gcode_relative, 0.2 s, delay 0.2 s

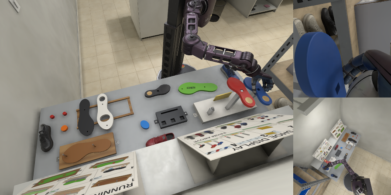R 618 -375 972, 53 -34 -77, 54 84 0, 39, tips 13 11 105, 17 64 105, 4 63 105, -10 58 103, -23 60 92. Base. Camera 488 -1078 1640, -37 39 -84, 77 64 -4

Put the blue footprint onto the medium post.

G91 G1 X0.1 Y-0.1 Z-4.9 A0.0 B0.0 C0.0 S24.7
